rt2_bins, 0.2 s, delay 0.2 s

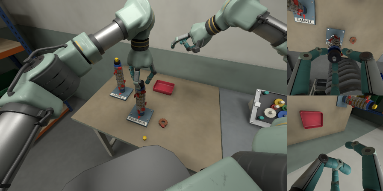R 550 -408 312, 66 24 -71, 67 24 71, 55, tips 0 28 102, 34 19 147, -35 20 147. L 465 -170 235, -1 1 -100, -11 -99 -1, 42, tips 0 29 146, 25 -15 146, -25 -14 146. Base. Head -22 45. Camera 101 -35 550, 65 -27 -71, -38 -93 0

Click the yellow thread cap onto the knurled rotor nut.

0 128 128 128 128 128 128 156 128 128 128 128 128 128 128 128 128 128 128 128 129 126 187 178 128 128 128 128 128 128 128 128 128 128 128 128 128 128
